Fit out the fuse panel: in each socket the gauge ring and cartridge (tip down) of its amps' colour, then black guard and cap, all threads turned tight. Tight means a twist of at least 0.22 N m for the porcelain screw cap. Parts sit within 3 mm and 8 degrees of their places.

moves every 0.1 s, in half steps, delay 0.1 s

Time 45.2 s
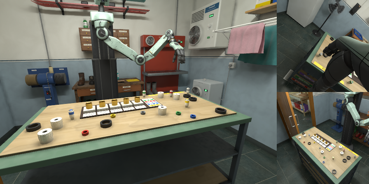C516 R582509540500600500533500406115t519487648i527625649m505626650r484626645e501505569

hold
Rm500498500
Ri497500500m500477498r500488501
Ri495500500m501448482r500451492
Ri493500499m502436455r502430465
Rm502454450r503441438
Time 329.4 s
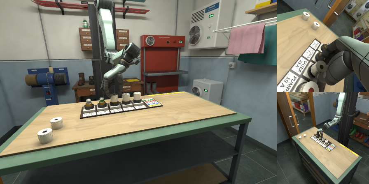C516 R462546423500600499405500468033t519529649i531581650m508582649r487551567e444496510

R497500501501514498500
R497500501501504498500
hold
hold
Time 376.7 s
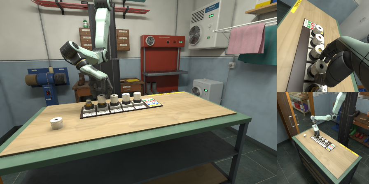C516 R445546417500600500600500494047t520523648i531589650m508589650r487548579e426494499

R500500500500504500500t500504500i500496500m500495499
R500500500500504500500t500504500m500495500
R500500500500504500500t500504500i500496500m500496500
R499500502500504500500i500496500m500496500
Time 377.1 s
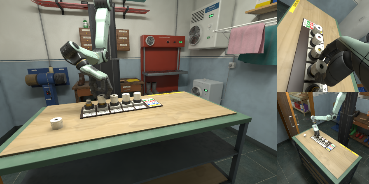C516 R445546417500600500600500491039t520527648i531586650m508584649r487548579e426494500

R499500502500506500500t500503500i499496500m500500501
R500500500500514500500t500501500i499499500m500499500
R500502500500524500500t501509498i499497499m500495498r500500498
R499502502500544500500t501513497i499495498m500493497r500500496
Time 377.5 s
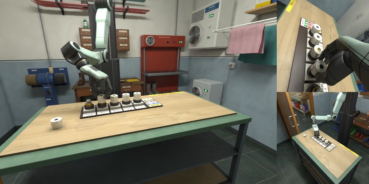C516 R445546417500600500599500485036t519528649i531584650m508584650r487548579e426495501

R500500500500562500500
R500500500500570500500t501513497i499493499m500493498r500500496
R500500500499570502500t502515497i499492499m500492498r500500497
R500500500499568502500t502517496i499491498m499491497r500500497
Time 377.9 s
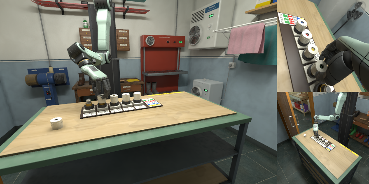C516 R445546417500600501584500445034t519530648i531584649m508582649r487548575e428498514

R500500500498566499500i499491498r500501497
R500500500498562499500r500501497
R500500500499560502500t502518496r500501497
R500500500499558502500
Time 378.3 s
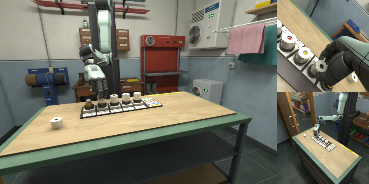C516 R445546417501600501547500412033t520530648i531583649m507581649r487549571e430500527

R501500498500556500500t501518496r500501498
R501500498500554500500
R498500499499552502500
R498500499499554502500r500502499
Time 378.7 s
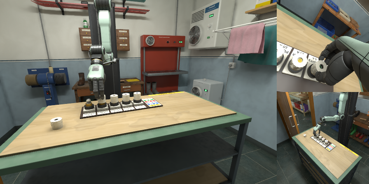C516 R445546417500600501505501400033t520530648i531583649m507581649r487550568e431500532

R501502498500556500500
R499502497500558500500
R498500499500560500500
R498502499500562500500
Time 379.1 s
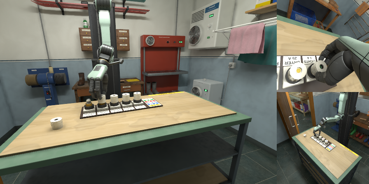C516 R445546418500600500463500407033t519529648i531582649m507581649r487552567e431500530

R499502497502568501500
R499502497502572501500
R498502499502572501500
R498502499503572499500
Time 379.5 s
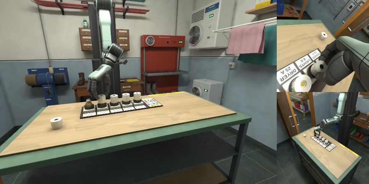C516 R446546417500600499422500437033t519529649i531582649m507581649r487552567e435499520

R498502499503572499500
R498502499503564502500
R498500499503552502500
R498500499503532499500
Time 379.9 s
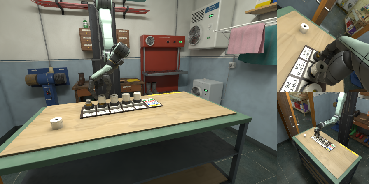C516 R446546417500600499401500484033t518529648i531582649m507581649r487552567e442496506

hold
R497500501503502499500
Rt504519495m501493498
R500500500500500500500
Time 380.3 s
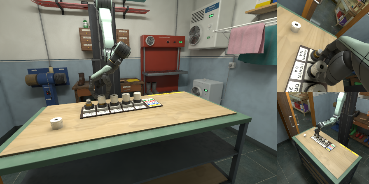C516 R446546417500600499400500499033t518529648i531582649m507581649r487552567e443494502

hold
hold
hold
hold
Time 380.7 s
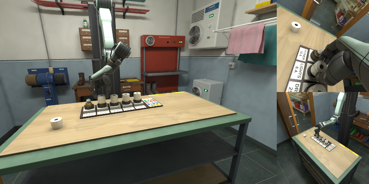C516 R446546417500600498400500499033t518529648i531582649m508581649r487552567e443494502

R497500498503498499500t502510498i499496499m500496499
R497502498t500501500i500499500m500499500
R497502498503496499500t500499500i500501500m500501500
R498502499503494499500
R498502499503492499500i500502500m500502500
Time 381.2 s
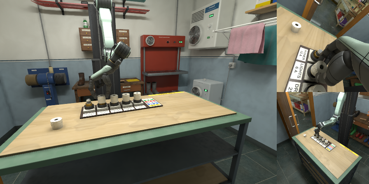C516 R445546417500600499400500497036t518527649i531582650m508582650r487552567e443494502

R500502500500486500500t501500500i500502500m500502500
R499502502500462500500t501497500i500505500m500505500
R499502502501438498500t501496500m500505500r500498505
R499500502500428500500m500504500r500496508
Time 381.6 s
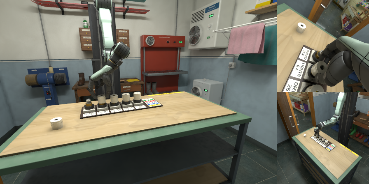C516 R445546417500600500402500481040t519525649i531585649m508585650r487552567e442496506

R499500502500426500500t501499500m500502500r500497508
R501500503500426500500r500499506
R502500501498428499500r500500504
R500500500498432499500i500501500r500500503
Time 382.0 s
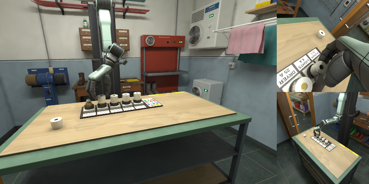C516 R445546417500600501427500432047t519523649i531588649m508589650r487549576e435499521

R499500502498434499500
R499500502498438499500
R500500500498442499500
R500500500501444498500
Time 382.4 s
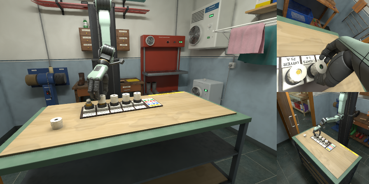C516 R445546417499600500469500405047t520523649i531589649m508589650r487549579e431500530

R501500498501446498500
R500500500498446499500
R500500500498446499500
R498500499500446500500
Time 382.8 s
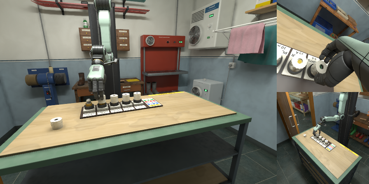C516 R445546417500600500511500401047t520523649i531589649m508589650r487549579e431500532

R498500499500446500500
R500500500501442498500
R500502500501438498500
R498500499500436500500
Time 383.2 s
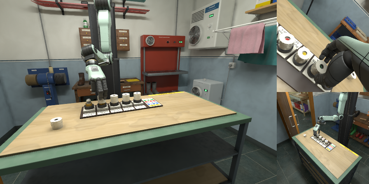C516 R445546417500600500551500414047t520523649i531589649m508589650r487549579e430499526

R500500500502432501500
R500500500502428501500
R498500499502428501500
R500500500503434499500
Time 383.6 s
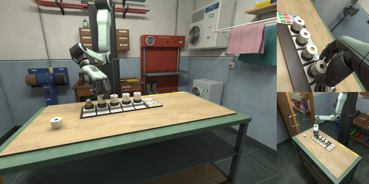C516 R445546417500600499588500452047t520523649i531589649m508589650r487549579e428498513

R500500500503448499500
R500498500502466501500
hold
hold
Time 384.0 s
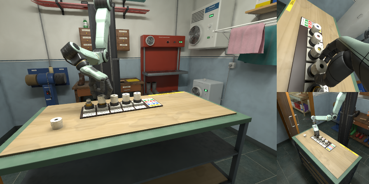C516 R445546417500600500599500490047t520523649i531589649m508589650r487549579e426494500

R500500500500500500500
hold
hold
R500500500500502500500t500503500i500498500m500497500
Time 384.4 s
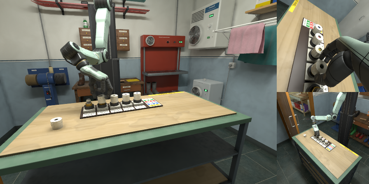C516 R445546417500600500600500491047t520523649i531589649m508589650r487549579e426494500

R500500500500504500500t500505500i500496500m500495500
R500500500500504500500
R500500500500504500500t500504500i500496500m500495500
R499500502500506500500t500504500i500496500m500495500
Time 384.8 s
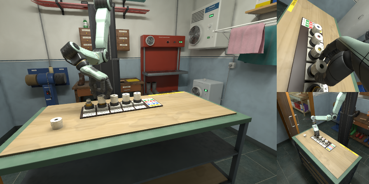C516 R445546417500600500599500489039t520527649i531586649m508585650r487549579e426494500

R499500502500506500500t500499500m500501500
R499502502500512500500t500503499i499500500m500498499
R500502500500524500500t501510498i499497499m500494498r500500497
R500500500500544500500t502518496i499494498m499490497
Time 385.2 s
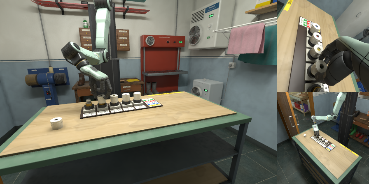C516 R445546417500600500598500483037t520528649i531584650m508584650r487549579e426495502

R500500500500562500500t501512498i500495499m499493498r500500496
R500500500500568500500t501512498r500500497
R500500500499570502500t501514497i499494499m500493498r500500497
R500500500499568502500t501516496i499493499m500492497r500500497
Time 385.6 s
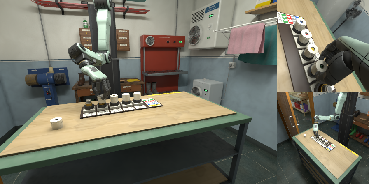C516 R445546417500600501583500444034t520530648i531583649m508582650r487549575e428498514

R500500500498566499500t502517496r500501497
R500500500498562499500t502518495i499491498m500490497r500501497
R501500498499558502500r500501497
R501500498499556502500
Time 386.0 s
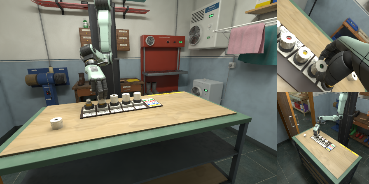C516 R445546417501600501545500410033t520530648i531583650m508582649r487549571e430500527

R501500498500556500500r500501498
R501500498500556500500
R500500500499554502500
R500500500500554500500t502519496i498493499r500501499
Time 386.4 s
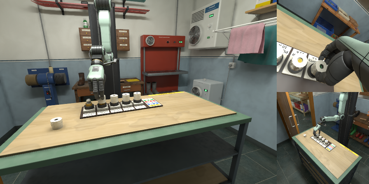C516 R445546417500600501503501400033t520529648i531582649m508581649r487551569e431500532

R499500497500556500500
R499500497500558500500
R500500500500560500500
R498502499502566501500
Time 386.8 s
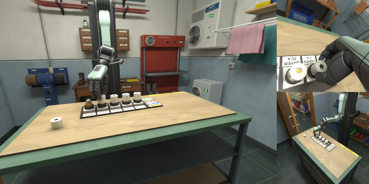C516 R445546417500600500461500408033t519529649i531582650m508581649r487551568e431500530

R499502497502570501500
R499502497502570501500
R498502499502572501500
R498502499503572499500
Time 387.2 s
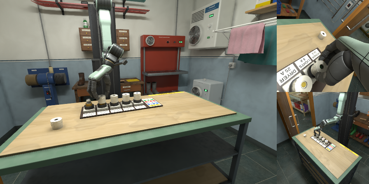C516 R445547417500600499421500439033t519529649i530581650m508581649r487552568e436499519

R498502499503570499500
R498502499503560499500
R498502499503548499500
R498500499503528499500
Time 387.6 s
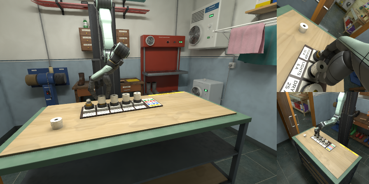C516 R446547417500600499401500486033t518529649i530581650m508581649r487552568e442495506

R498500499503510499500t504520495m500492498
hold
R498502499502500501500
hold
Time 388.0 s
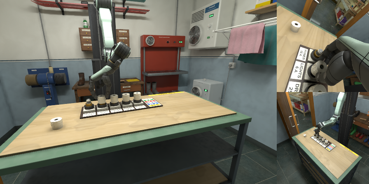C516 R446547417500600499400500499033t518529648i530581650m508581650r487552568e443494502

R500500500500500500500
hold
hold
hold
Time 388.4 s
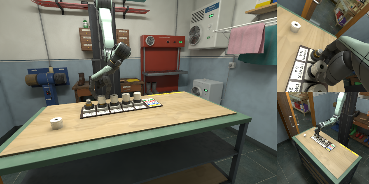C516 R446546417499600499400499499033t518529648i530581650m508581650r487552568e443494502

Rt505519496m500492497
R497502498503498499500t502509498i500497499m500496498
R497502498504496498500t499500500i500501500m500500501
Rt499500500m500501500
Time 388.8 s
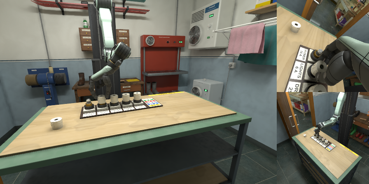C516 R446547417499600499400499498034t518528649i531581650m508581650r487552568e443494502

R498502499501496498500t500500499i500501500m500501500
R498502499500490500500t501500500i500501500m500501500
R500502500500484500500t501500500i500502500m500502500
R499500502502462501500t501496500i500505500m500506500r500499501
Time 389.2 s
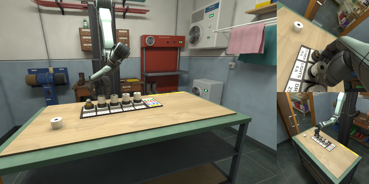C516 R445547417500600499400500492038t518525648i531583650m508583650r487552568e443495503

R499500502500440500500t501496500i500505500m500506500r500498506
R499502502500430500500i500504500r500497508
R499500502500426500500t501500500r500498508
R501500503500426500500r500499506
